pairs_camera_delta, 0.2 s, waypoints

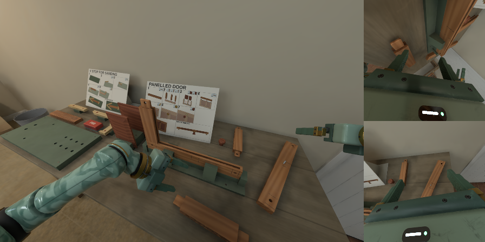R 445 41 385, 17 5 98, 98 13 -17, 110. L -13 189 409, 75 45 49, 50 -86 3, 78. Base. Head 0 36. Camera 500, 0 -81 -59

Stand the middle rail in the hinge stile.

R: position x=+0 y=+0 z=+0 | L: position x=+25 y=+32 z=-10 rotation rx=-16.5 ry=-3.2 rz=+0.2 | base forward=+0 left=+0 turn_left=+0.0
